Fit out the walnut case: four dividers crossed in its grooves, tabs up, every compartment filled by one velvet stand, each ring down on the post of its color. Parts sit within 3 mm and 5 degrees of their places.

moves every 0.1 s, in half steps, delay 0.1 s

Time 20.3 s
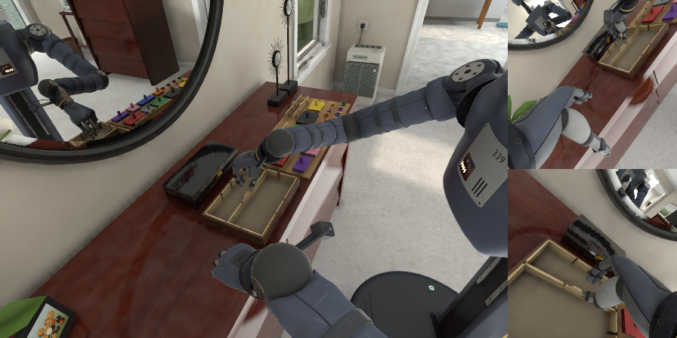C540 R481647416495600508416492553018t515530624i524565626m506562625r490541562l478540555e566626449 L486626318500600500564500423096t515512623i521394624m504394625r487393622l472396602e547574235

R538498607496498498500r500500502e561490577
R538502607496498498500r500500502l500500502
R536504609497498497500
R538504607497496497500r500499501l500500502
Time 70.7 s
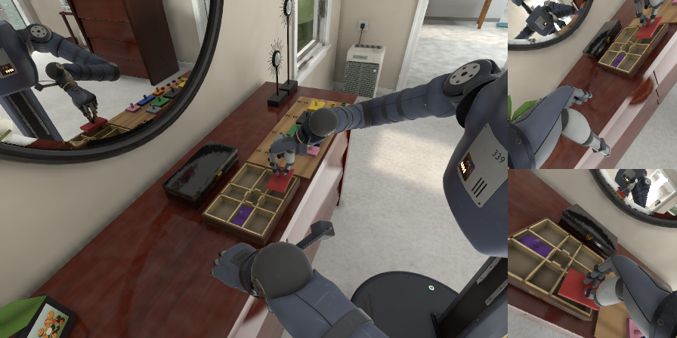C540 R507644417494600500412495548005t515536625i525555626m506557625r490543556l478542551e581627463 L486626318500600500564500423096t515512623i521394624m504394625r487393622l472396602e547574235

hold
hold
R501506499498510507500e503502500
R503510497498518510500
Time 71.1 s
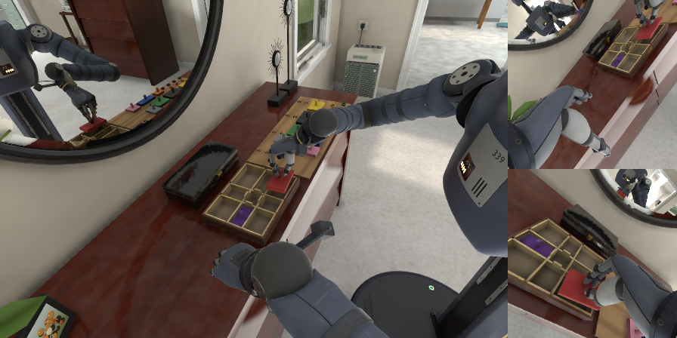C540 R507645417492600500414493551005t515536625i525555626m506557625r490543556l478542551e581628463 L486626318500600500564500423096t515512623i521394624m504394625r487393622l472396602e547574235

R503514497498512507500t504512496i497491497
R500514497500504503500
R500514500
R501512501t503511497i498492497m500496499
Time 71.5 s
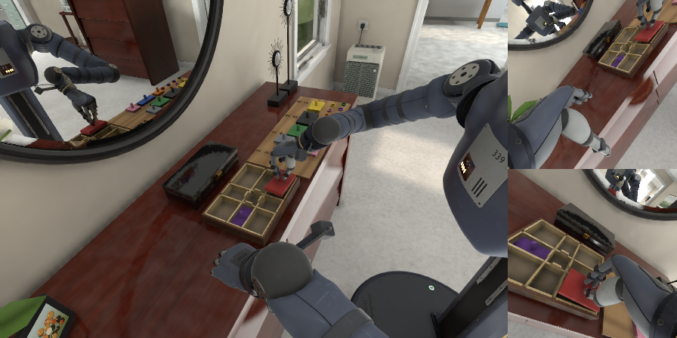C540 R507648417489599500417491555006t516535625i524555626m506556625r490543556l478542551e582629462 L486626318500600500564500423096t515512623i521394624m504394625r487393622l472396602e547574235

R506510503t502509497m500497499
R507510502
R503512500500500494500i498493497
R499518501502500490500t503511497i498492497
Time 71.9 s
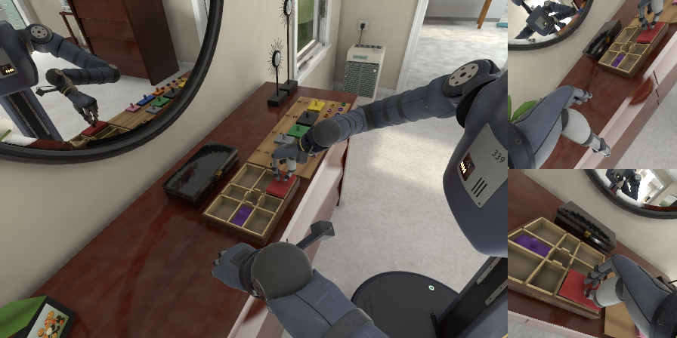C540 R508650417490600500417492555006t516536624i524556626m506556626r490543556l478542551e583630462 L486626318500600500564500423096t515512623i521394624m504394625r487393622l472396602e547574234

R497526503500500489500i498490496m500496498
R498530504500502492500t502512496i498489496m500495498
R500528506m500496498
R501524507
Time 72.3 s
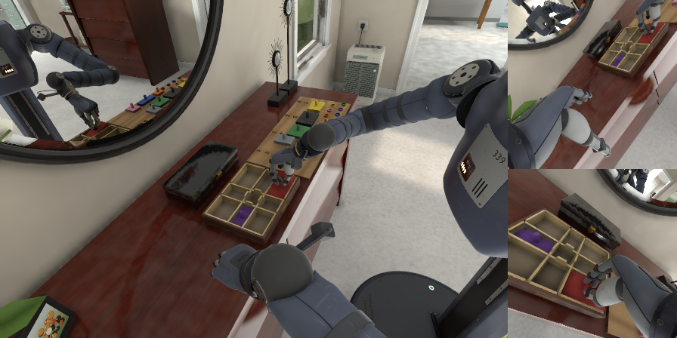C540 R507654416495600500417495555005t517535624i525555626m506556625r490543556l478542551e582631460 L486626318500600500564500423096t515512623i521394624m504394625r487393622l472396602e547574234

R503522506500500497500
hold
hold
R503506506
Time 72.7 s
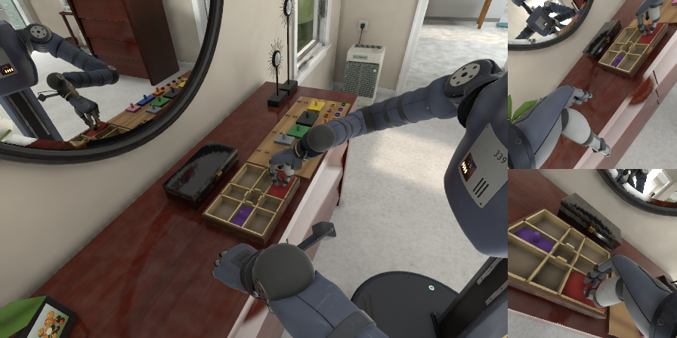C540 R507654416494600500417495555005t517536624i525555626m506556625r490543556l478542551e582631460 L486626318500600500564500423096t515512623i521394624m504394625r487393622l472396602e547574235

R503492506t499512496i497493497m500495498
R503478506
R503466506
R501460504
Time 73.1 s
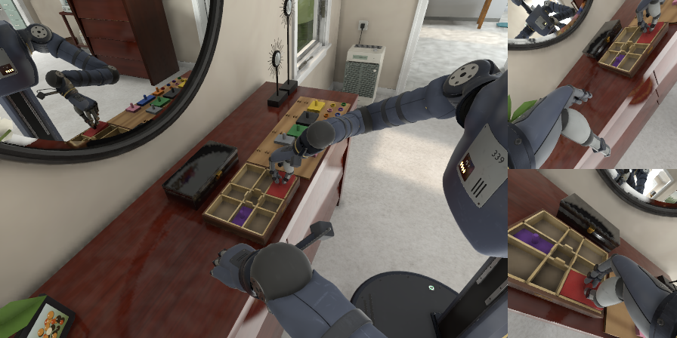C540 R507650417496600500417496556005t515536624i524556626m507557625r490543556l478542551e581630460 L486626318500600500564500423096t515512623i521394624m504394625r487393622l472396602e547574235

R500460500t502512496m499494497
R500464497e484482501
R500470500
R501482501
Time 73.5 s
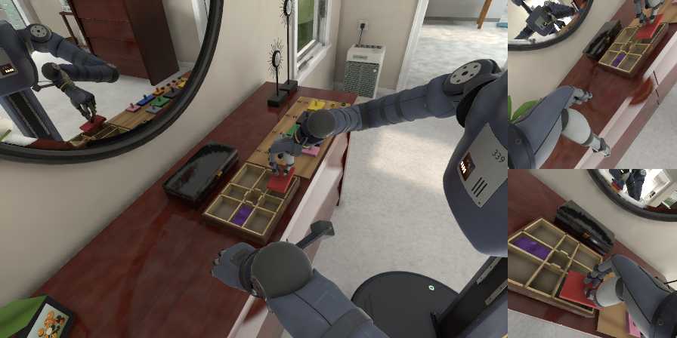C540 R507642417496600500417496556005t515536624i524556626m506556625r490543556l478542551e578627461 L486625318500600500564500423096t515512623i521394624m504394625r487393622l472396602e547574235

hold
hold
Rt503512497
hold
R500500503494500500500
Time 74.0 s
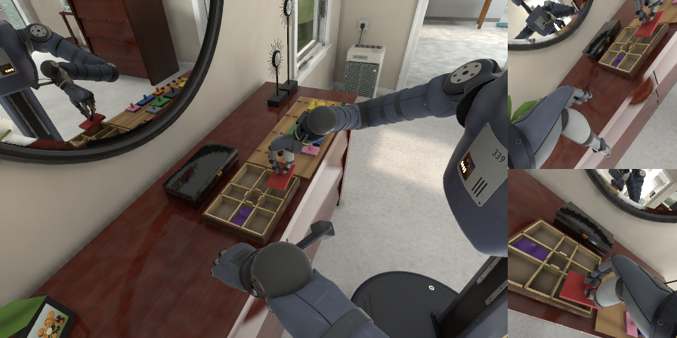C540 R507641417496600500417496555005t515536624i524556626m506556625r490543556l478542551e577626461 L486626318500600500564500423096t515512623i521394624m504394625r487393622l472396602e547574235

R500500503489502500500
R500502506483502499500
R501502507479502501500
R501502507476502501500
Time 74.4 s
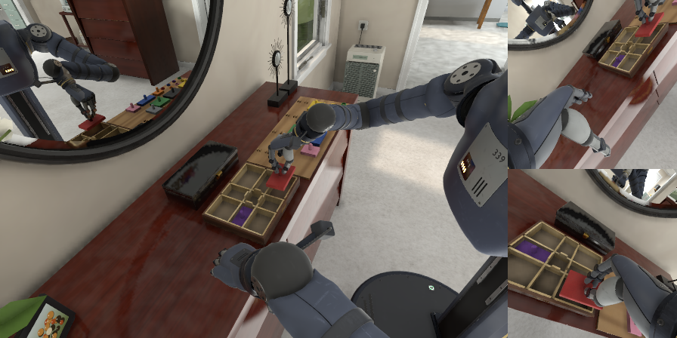C540 R507642418496600491417502556005t515536624i524556626m506556625r490543556l478542551e581628462 L486626318500600500564500423096t515512623i521394624m504394625r487393622l472396602e547574234

R501502507477502499500
R500504508477502499500
R498504507477502499500t504512496m500493497
R500502506482502501500
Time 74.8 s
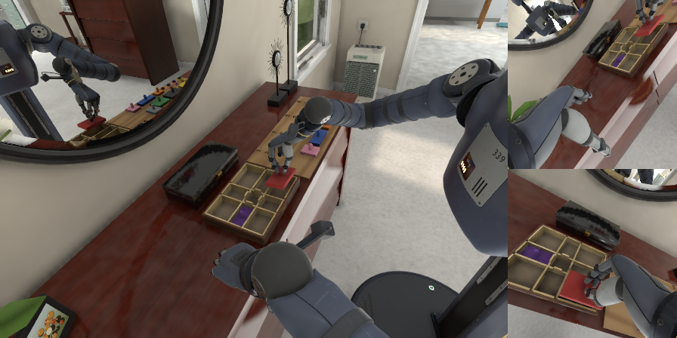C540 R507642418496596474418512556005t515536624i524556626m506556625r490543556l478542551e586630464 L486626318500600500564500423096t515512623i521394624m504394625r487393622l472396602e547574234

R501500504487500501500
hold
hold
hold
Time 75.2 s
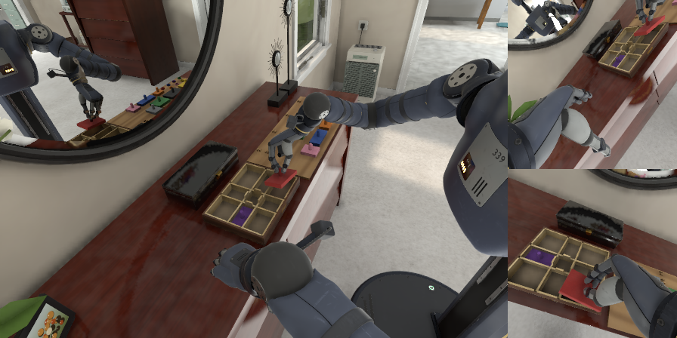C540 R507642419496594466418516555005t517536624i524556626m506556625r490543556l478542551e588630465 L486625318500600500564500423096t515512623i521394624m504394625r487393622l472396602e547574234

R499508501497486497500
R497514503496476493500
R497514503497482494500
R499512501
